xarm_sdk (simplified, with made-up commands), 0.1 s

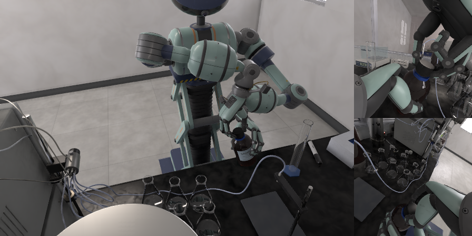R 531 -22 1036, 9 31 -95, 8 -95 -30, 27, tips 18 23 124, 24 65 125, 6 64 125, -10 43 56. L 541 1 956, 53 -47 -70, -80 -54 -24, 62, tips 16 -11 125, 20 -88 127, 3 -87 125, -13 -88 122. Camera 1117 -346 1594, -79 15 -60, 23 97 -6
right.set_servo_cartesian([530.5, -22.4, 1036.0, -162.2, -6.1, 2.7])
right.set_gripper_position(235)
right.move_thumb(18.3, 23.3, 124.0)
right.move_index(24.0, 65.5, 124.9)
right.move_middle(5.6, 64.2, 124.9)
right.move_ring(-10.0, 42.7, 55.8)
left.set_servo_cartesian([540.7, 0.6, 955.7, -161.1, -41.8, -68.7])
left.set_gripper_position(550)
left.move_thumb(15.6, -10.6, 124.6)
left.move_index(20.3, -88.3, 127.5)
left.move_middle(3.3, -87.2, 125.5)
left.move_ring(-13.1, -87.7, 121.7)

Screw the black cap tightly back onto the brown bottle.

right.set_servo_cartesian([530.3, -22.1, 1036.3, -162.7, -8.0, 8.3])
right.set_gripper_position(102)
right.move_thumb(12.3, 54.7, 112.6)
right.move_index(21.8, 49.3, 119.0)
right.move_middle(5.7, 50.3, 118.5)
right.move_ring(-10.0, 42.4, 55.8)
left.set_servo_cartesian([538.9, 1.2, 957.6, -163.6, -41.0, -73.6])
left.set_gripper_position(416)
left.move_thumb(15.6, -49.9, 114.6)
left.move_index(20.0, -79.6, 127.5)
left.move_middle(4.4, -66.5, 122.3)
left.move_ring(-12.4, -83.0, 121.4)
